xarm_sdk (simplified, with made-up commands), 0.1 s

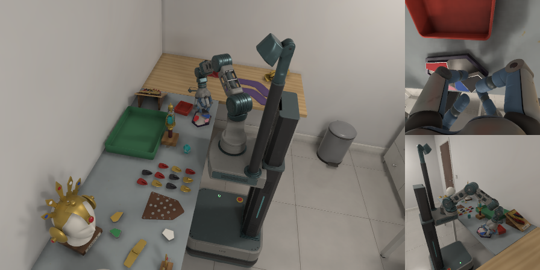R 284 -447 796, -21 30 -93, -84 -55 1, 31, tips 0 -26 158, 21 0 125, 0 25 159, -21 0 125. Base. Camera 102 1210 2034, 8 -75 -66, -98 -17 8
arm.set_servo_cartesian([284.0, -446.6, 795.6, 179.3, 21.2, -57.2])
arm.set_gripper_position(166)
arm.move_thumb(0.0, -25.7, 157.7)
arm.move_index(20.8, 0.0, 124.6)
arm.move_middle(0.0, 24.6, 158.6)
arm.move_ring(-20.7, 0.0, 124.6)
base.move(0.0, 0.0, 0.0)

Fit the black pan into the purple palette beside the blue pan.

arm.set_servo_cartesian([283.4, -450.8, 793.9, 178.9, 21.6, -56.8])
arm.set_gripper_position(86)
arm.move_thumb(0.0, -17.2, 154.2)
arm.move_index(20.8, 0.0, 124.5)
arm.move_middle(0.0, 11.1, 153.0)
arm.move_ring(-21.1, 0.0, 124.6)
base.move(-0.1, 0.0, 0.0)
